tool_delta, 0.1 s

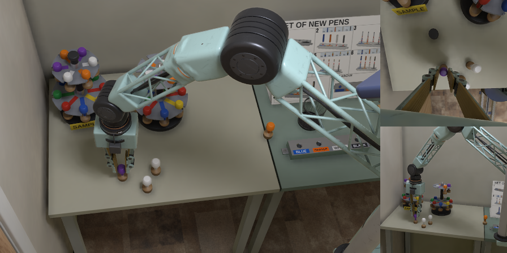R -155 1436 830, 0 100 0, 100 0 -2, 28. Camera 2296, 4 82 57, 100 -5 0

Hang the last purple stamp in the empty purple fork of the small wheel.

R501500483500500500498
